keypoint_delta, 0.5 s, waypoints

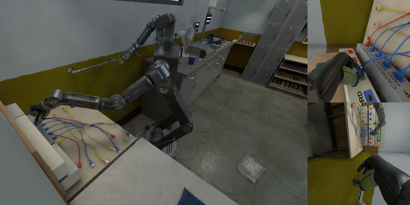R -273 516 1278, -66 73 15, -22 1 -98, 13, tips 15 27 125, 15 67 125, 6 44 74, -10 40 66, -22 39 59. L -593 595 549, -41 76 -51, 74 -6 -67, 2, tips 18 -35 124, 16 -58 126, 7 -45 62, -10 -43 56, -22 -42 51. Base. Camera 763, 5 59 80, 100 -9 0

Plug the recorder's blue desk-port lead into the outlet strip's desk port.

R500500500499500495501500504t500500500i500499500m500500500r500500500l500500500 L495500484494498501504502498t503468484i507534481m500500500r500501500l500500500 B500500500
